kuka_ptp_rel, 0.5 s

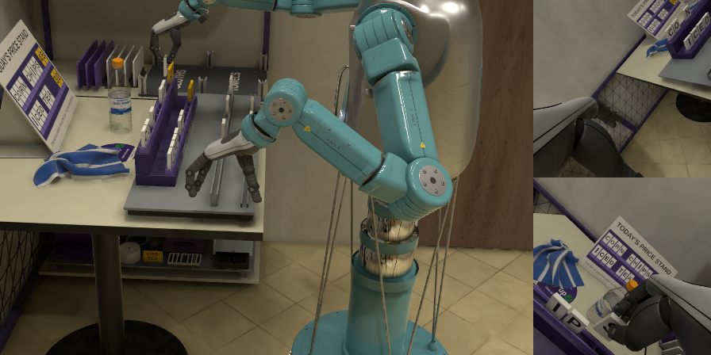R joints 76 34 -63 70 55 -60 21, 675 -236 978, 5 1 -100, 98 20 6, 4, tips 15 35 124, 24 53 125, 7 54 125. L joints -24 39 54 134 63 -87 -1, 304 464 974, 0 0 -100, -100 0 0, 96, tips 15 12 123, 21 -106 124, 4 -106 125. Torso joints 323. Base. Camera 1 1589 1599, 18 -87 -45, -97 -22 4

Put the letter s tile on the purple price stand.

R: PTP_REL {A1 -4.62, A2 -2.04, A3 -0.95, A4 -3.22, A5 -4.54, A6 4.82, A7 2.70}
R: GRIP(0.0)
